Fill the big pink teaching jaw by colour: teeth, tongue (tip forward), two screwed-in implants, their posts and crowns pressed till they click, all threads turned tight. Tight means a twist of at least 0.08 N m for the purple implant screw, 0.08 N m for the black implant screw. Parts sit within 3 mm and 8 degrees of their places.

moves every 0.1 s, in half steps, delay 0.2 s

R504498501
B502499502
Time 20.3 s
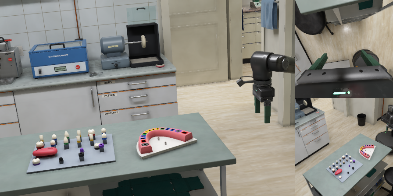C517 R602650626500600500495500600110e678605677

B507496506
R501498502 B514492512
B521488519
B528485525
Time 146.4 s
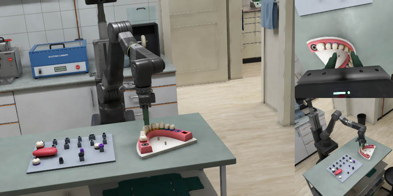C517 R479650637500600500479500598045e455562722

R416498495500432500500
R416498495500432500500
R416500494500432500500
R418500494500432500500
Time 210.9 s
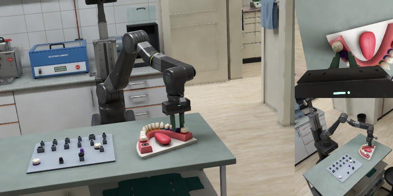C517 R516661635500600500413500452026e476576715

R500498500500400500500
R498498501500412500500
R498498501498448499500
R498498501498482499500
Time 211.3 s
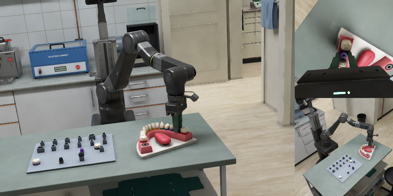C517 R516661635500600501469500405026e476576715

hold
hold
R498498501500502500491
R498498501500510500500
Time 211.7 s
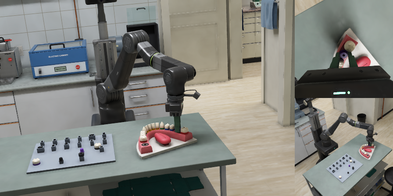C517 R516661635500600500484500401026e476576715

R499498502500540500500
R498498501500574500500
R498498501500596500500
R498498501500604500500
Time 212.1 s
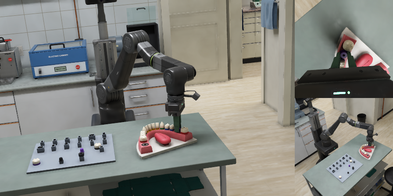C517 R516661636499600500456500410021e476576715

R498498501500600500500
R498498501498588499510
R498498501498552499505
R498496501500510500500
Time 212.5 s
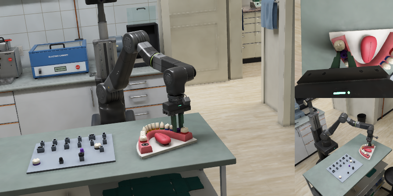C517 R516661636500600500407500464021e476576715

R498496501500464500500
R498498501500426500500
R498498501500404500500
R499498502500396500500
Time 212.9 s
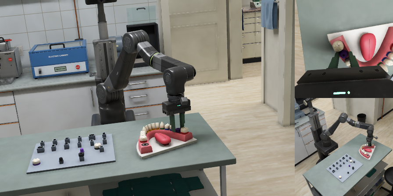C517 R516661636500600500417500445031e476576715

R499498502500398500500
R498498501500412500491
R498498501500448500500
R498498501500490500500
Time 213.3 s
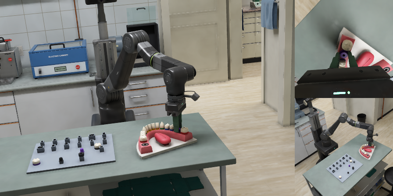C517 R516661635500600500476500403021e476576715

R498498501500538500500
R498498501500576500500
R498498501500596500500
R498498501500604500500
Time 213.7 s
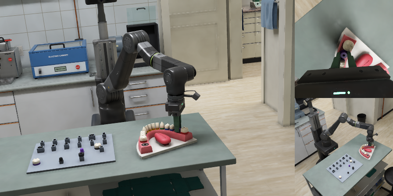C517 R516661635500600500455500410021e476576715

R498498501500602500500
R498498501498588499506
R498498501498552499500
R498498501500510500500
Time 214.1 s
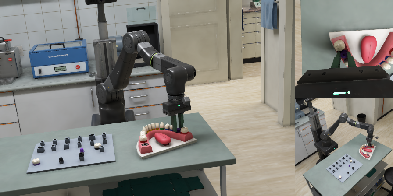C517 R516661636500600500407500464021e476576715

R498498501500462500500
R499498502500426500500
R499498504500404500500
R498498501500396500500
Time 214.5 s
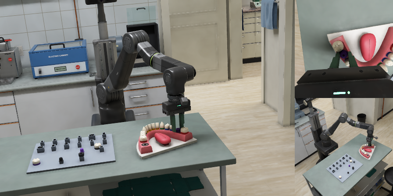C517 R516660635500600500417500444026e476576715

R498498501501400498500
R498498501500412500500
R498498501500446500500
hold
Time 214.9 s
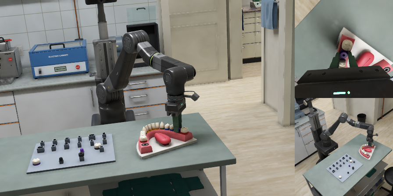C517 R516661635500600500476500403026e476576715

hold
R498498501500500500474
hold
hold
hold
